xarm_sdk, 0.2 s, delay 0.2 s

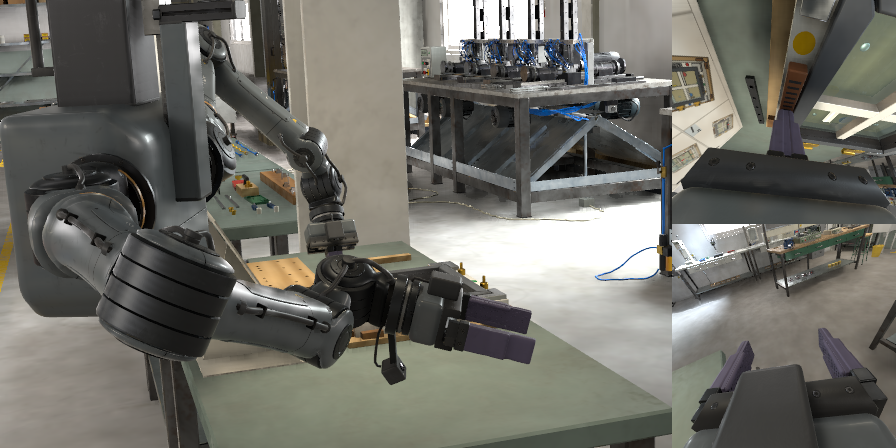R 537 -200 213, 97 0 -26, 0 -100 0, 94. L 215 540 77, 20 -47 -86, 92 39 0, 0. Base. Camera 508 -1308 575, -15 97 -20, 99 14 -6
right.set_servo_cartesian([537.1, -200.4, 213.2, -179.8, -75.0, -0.3])
right.set_gripper_position(850)
left.set_servo_cartesian([215.4, 539.8, 77.0, -180.0, 30.6, 112.7])
left.set_gripper_position(0)
base.move(0.0, 0.0, 0.0)

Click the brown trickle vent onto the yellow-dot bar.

right.set_servo_cartesian([536.5, -201.8, 213.3, -180.1, -75.0, 0.0])
left.set_servo_cartesian([215.3, 538.8, 76.0, -179.7, 30.3, 113.0])
base.move(0.1, 0.1, 0.0)
